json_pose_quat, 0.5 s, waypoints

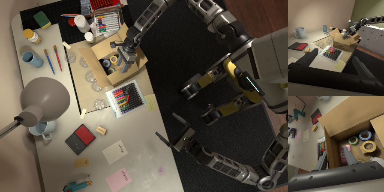R 487 -445 139, 64 22 -74, -8 -93 -35, 48. L 477 -62 237, 22 -93 -29, -97 -20 -10, 110. Camera 553 -128 1134, -8 -12 -99, -81 58 -1
{"right": {"position": [0.487, -0.445, 0.139], "rotation": [0.152, -0.927, 0.099, -0.329], "gripper": 0.048}, "left": {"position": [0.477, -0.062, 0.237], "rotation": [0.343, 0.603, -0.532, 0.485], "gripper": 0.110}}

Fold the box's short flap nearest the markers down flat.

{"right": {"position": [0.484, -0.483, 0.108], "rotation": [0.009, -0.939, 0.047, -0.341]}, "left": {"position": [0.477, -0.061, 0.237], "rotation": [0.346, 0.601, -0.533, 0.484]}}
